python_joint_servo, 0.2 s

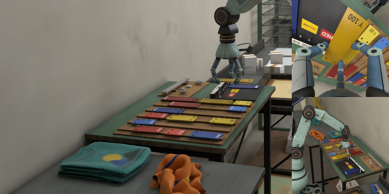R joints 16 4 110 5 55 -112, 390 -105 85, 0 2 -100, -6 100 2, 64, tips 0 -42 147, 34 20 146, -34 20 146. Torso joints 130. Base. Camera -177 1688 559, 45 -85 -27, -89 -45 -7
arm.servo_j([0.279, 0.072, 1.919, 0.089, 0.960, -1.951])
arm.gripper.move(0.064)
arm.move_thumb(0.000, -0.042, 0.147)
arm.move_index(0.034, 0.020, 0.146)
arm.move_middle(-0.034, 0.020, 0.146)
torso.move(0.130)
base.move(0.000, 0.000, 0.000)

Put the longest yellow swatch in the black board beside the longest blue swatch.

arm.servo_j([0.398, 0.136, 1.855, 0.093, 0.964, -2.087])
arm.gripper.move(0.049)
arm.move_thumb(0.000, -0.036, 0.146)
arm.move_index(0.032, 0.015, 0.145)
arm.move_middle(-0.032, 0.016, 0.146)
